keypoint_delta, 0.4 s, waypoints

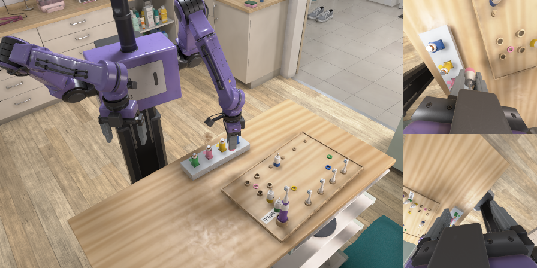R -254 638 734, 0 100 0, -99 0 13, 94. L 74 874 951, 1 100 -1, 14 -1 -99, 25. Base. Camera 1004, -3 65 76, 100 5 0

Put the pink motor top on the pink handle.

R500500500501500500501500500 L414492525496501526500500476 B500500500
